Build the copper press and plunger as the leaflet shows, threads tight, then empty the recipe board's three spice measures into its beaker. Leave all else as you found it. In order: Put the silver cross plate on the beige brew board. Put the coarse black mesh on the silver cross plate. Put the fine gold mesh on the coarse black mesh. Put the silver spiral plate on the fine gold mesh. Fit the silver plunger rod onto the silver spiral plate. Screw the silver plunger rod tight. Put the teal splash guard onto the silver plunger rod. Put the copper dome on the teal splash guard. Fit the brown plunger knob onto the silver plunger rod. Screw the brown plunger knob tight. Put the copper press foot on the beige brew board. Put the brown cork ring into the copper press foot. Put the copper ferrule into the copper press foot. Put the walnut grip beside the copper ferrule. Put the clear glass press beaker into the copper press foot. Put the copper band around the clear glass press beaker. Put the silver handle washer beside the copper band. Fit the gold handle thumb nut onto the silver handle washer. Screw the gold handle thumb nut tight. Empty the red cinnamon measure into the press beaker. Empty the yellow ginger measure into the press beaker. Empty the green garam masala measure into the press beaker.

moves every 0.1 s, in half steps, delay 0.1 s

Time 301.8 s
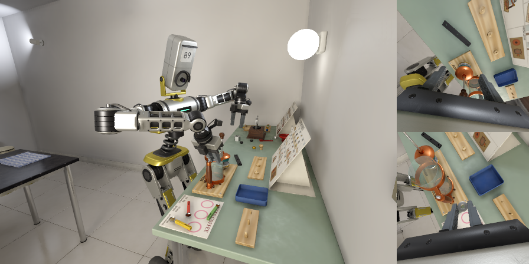C515 R515580445527586542584500446022e429527408 L557568531487599491556500417077e569529606

R477504556503462501500 L533500541506412493500
R492522523501484502500 L531502541505414496494
R500524504 L531502541506414498500
R500518500 L532502543508412499494
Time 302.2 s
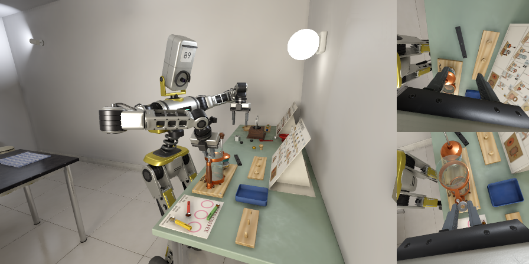C515 R512583453519586547592501462022e433528408 L564568540496599490595500467065e563532615

L535506546508412499500
L535510551508412499494
L537516556507414502500
L541522561507414502494
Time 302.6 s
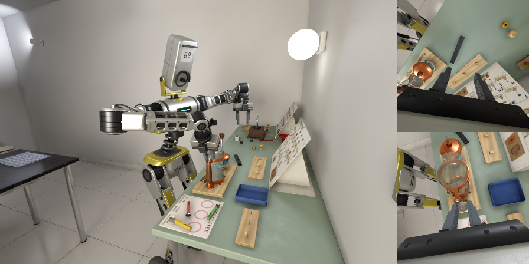C515 R512584452519586547592501462022e433529408 L572570551501600495595501532053e557535622

L548536567508416503500
L551550575506424504500
L552568576503446503500
Re502500499 L551580575503468501500e457520532
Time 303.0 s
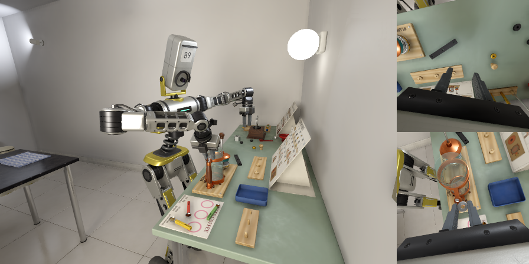C515 R512584452519586547592501462022e433529408 L582581566500600499565501576047e549538629

L549588571502486499500
L548590567
L547592570
L547588565
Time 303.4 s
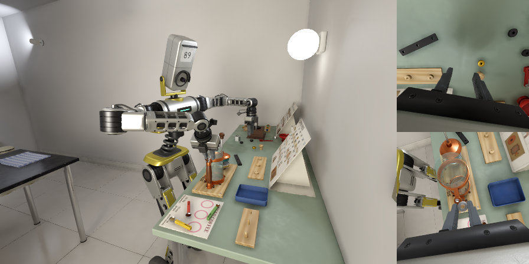C515 R512584452519586547592501462022e433529408 L593600582499600500560501580047e543541633

L542578557
L533564545
L523544532
L516528519
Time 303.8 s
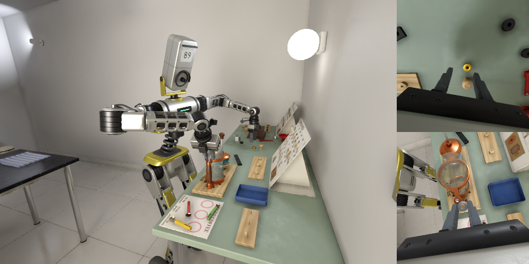C515 R512584452519586547592501462022e433529408 L600615593499600500560500580047e544540633

L510514509
hold
hold
hold
R497504514499500498500
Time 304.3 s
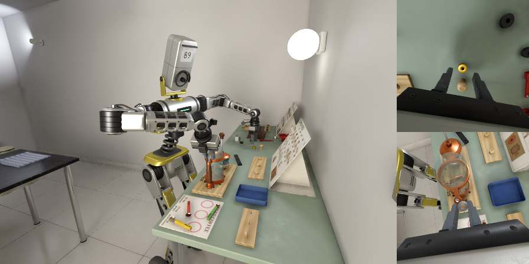C515 R512584452519586547592501462022e433529408 L601616593500600500560500580047e544540633

R494506528
R492510529
R494510522502500499500
R498508512
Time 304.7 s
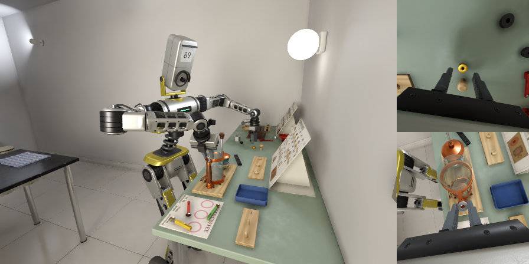C515 R511585457520586547592500462022e433529408 L601616593500600500560500580047e544540633

hold
hold
hold
R500502500
R500506500
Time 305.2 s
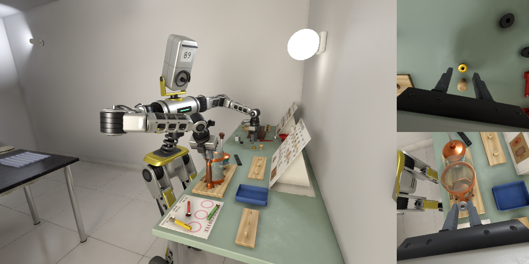C515 R511586458520586547592500462022e433529408 L601616593500600500560500580047e544540633

R500510500
R500516500
R500522500
R500524500
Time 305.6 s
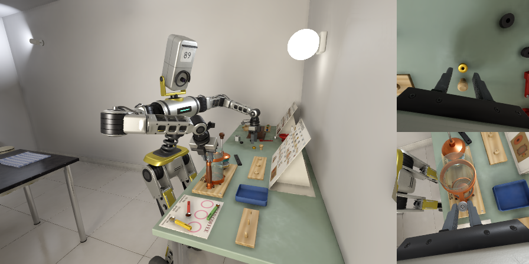C515 R511590458520586547592500462022e433531407 L601616593500600500560500580047e544540633

R499514498
hold
hold
R500502500
R500502500498500501513
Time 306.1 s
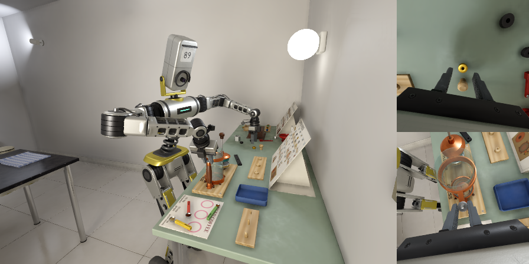C515 R511591458520586547592500462022e433531407 L601616593500600500560500580047e544540633

hold
hold
hold
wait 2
R500496500
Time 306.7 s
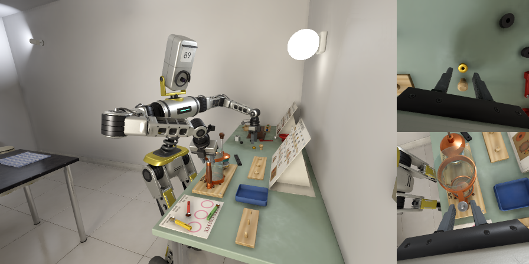C515 R511591458520586547592500462035e433531407 L601616593500600500560500580047e544540633

R500484500e501488502
R500468500e492482501
R500452500e494482502
R500444500e490480502
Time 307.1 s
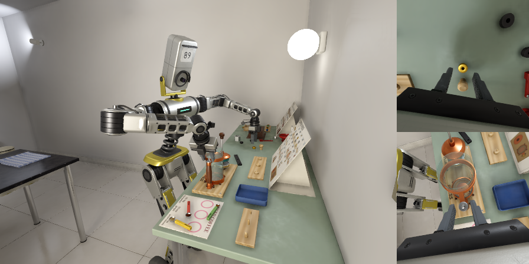C515 R511585458520586547592500462035e433528408 L601616593500600500560500580047e544540633

R500460500
hold
hold
hold
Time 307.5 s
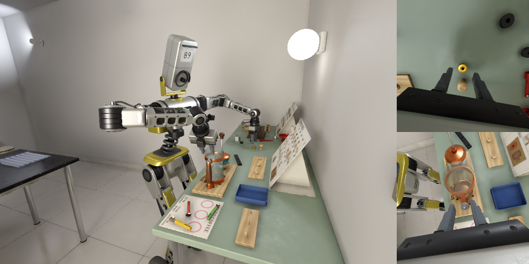C515 R511580458520586547592500462035e432526408 L601616593500600500560500580047e544540633

hold
L499528498
L501554497500502500500
L502558499
L500546500
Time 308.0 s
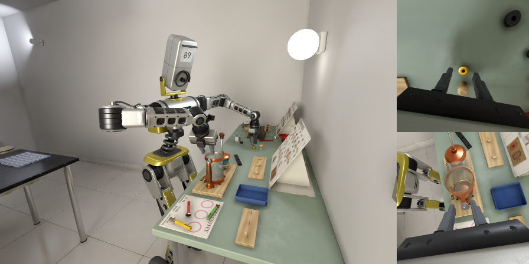C515 R511580458520586547592500462035e432526408 L601623593500600500561500579047e547540631

L500526500
hold
hold
L498500501499500498460
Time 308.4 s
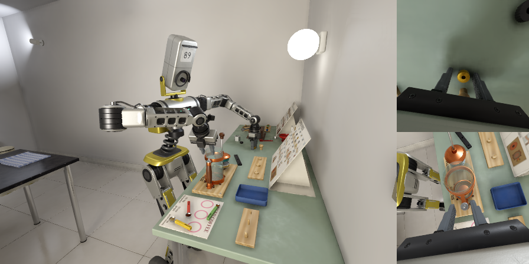C515 R511580458520586547592500462035e432526408 L601628593500600500561500579047e548540630

L500500500499500498460
L500500500500500500464
hold
hold
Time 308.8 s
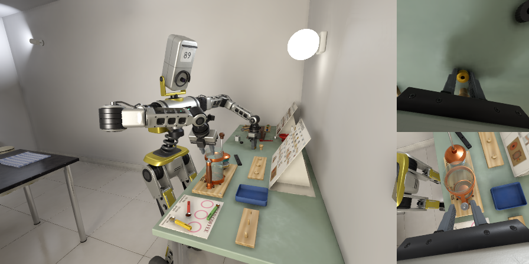C515 R511580458520586547592500462035e432526408 L601628593500600500561500579026e548540630

hold
R483506479 L500474500
R463514455 L500446500
R444520434 L496422495500498500500e474504515
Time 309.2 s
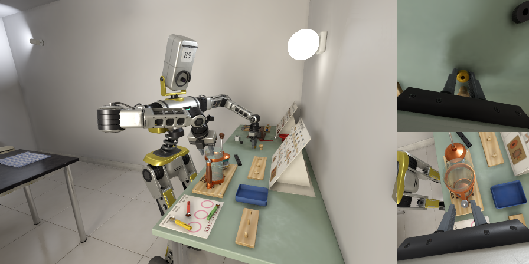C515 R507581454520586547592500462035e427528408 L601622593500600500561500579026e546540631

R438524424 L490410487500496500500e476506516
R434524421500500500500 L479406468500492500500e483504511
R434524421 L464408447501486502500e494504502
R434524419 L454412432501482502500
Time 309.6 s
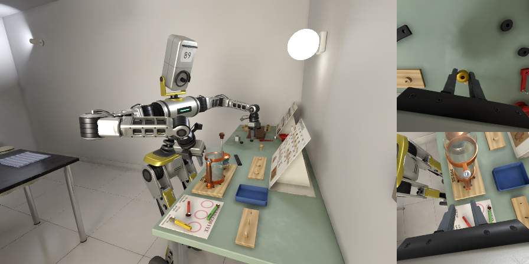C515 R493586437520586547592499461035e410534412 L597603586501600500556500583026e542541634

R434526419 L450414427501480502500
R434526421 L447414424501480502500
R437524422 L448414424500480500500
R445522431 L448416424498480501500
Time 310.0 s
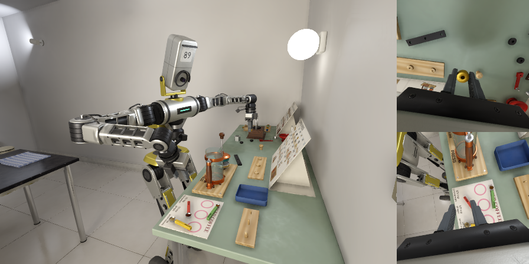C515 R478592418520586547592499461035e400537417 L585582569501600500541499591026e547540631

R454518443 L445420421499480503500
R467512461 L443426415501478502500
R480508476 L439436410501478502500
R491504488 L435450405499478503500
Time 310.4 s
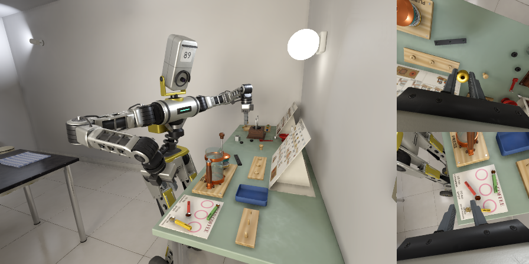C515 R472595411520586547592499462035e397538418 L574568553501600500528499596026e559534621

L433464402499478503500e556450420
L430478399498480501500
R500500500 L429488397498480501500
L427498396499480503500
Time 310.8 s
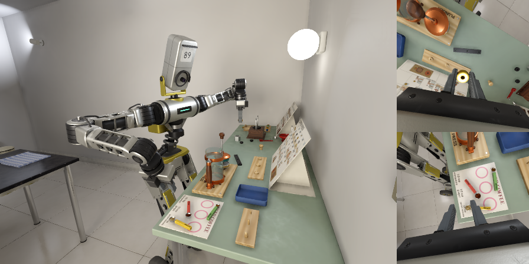C515 R471595410520586547592500462035e397538418 L560562532501600500513500599026e570523602

L428502393499480503500e530452379
L428502393498480501500
L427502396498478501500
L427508396498478501500
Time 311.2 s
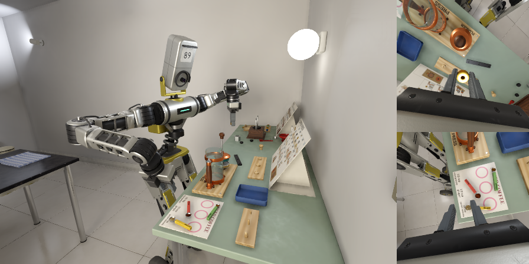C515 R471595410520586547592500462035e397539418 L544563510501600501498499600026e575514575

L428512395499480503500
L428518393499480503500
L428522395498480501500
L429526397498480501500
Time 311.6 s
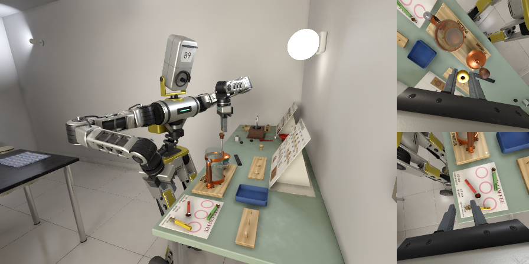C515 R471595410520586547592500462035e397539418 L529566488501600501483499599026e570510547

L429530397498480501500
L429532397498480501500
L432534398498480501500
L438540408498482501500
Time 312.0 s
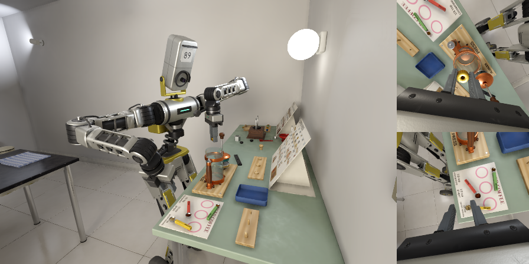C515 R471595410520586547592500462035e397539418 L513573465501600501467499594026e557511524

L448544424498484501500
L470542452
L489538478496496501500
L500528494
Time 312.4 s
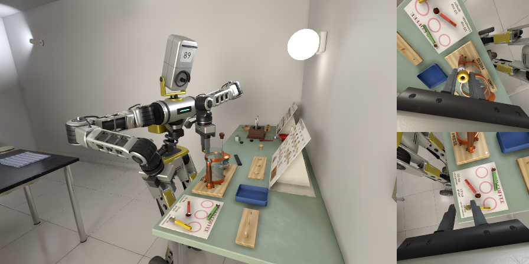C515 R471595410520586547592500462035e397539418 L507580456500600501462500592026e549516514

L500520500
hold
hold
hold
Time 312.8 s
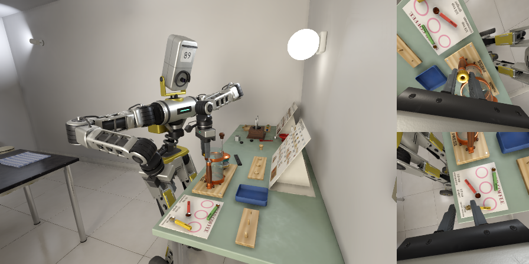C515 R471595410520586547592500462035e397539418 L507583456500600500462500592026e549517514

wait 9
L511508506502480499500
L521514511502464499500
L516510509500472500500
hold
